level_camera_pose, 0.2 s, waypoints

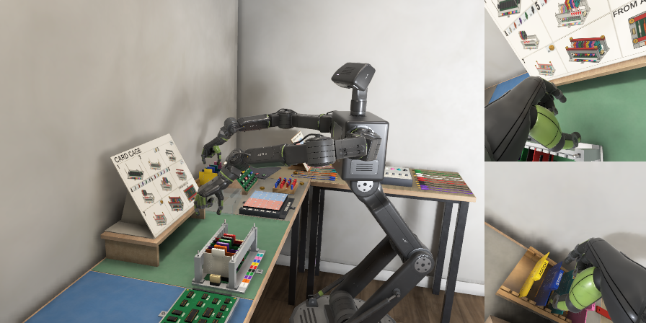R -150 569 2090, 0 100 -1, -96 1 30, 39, tips 15 10 124, 15 84 125, 6 44 74, -10 40 66, -22 39 59. L -113 567 1409, -2 100 -1, 98 2 19, 39, tips 15 -9 124, 15 -83 125, 7 -43 74, -10 -41 64, -22 -40 58. Base. Camera 702, 0 26 97, 100 -2 0
R463642773500600499404501530039t500500500i500500500m500500500r500500500l500500500 L472642602498600499598502519039t500500500i500500500m500500500r500500500l500500500 B500500500

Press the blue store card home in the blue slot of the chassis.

R463643773500600499404501530039i500501500l500500499 L471642604498600499597502523039m500500499r500501501
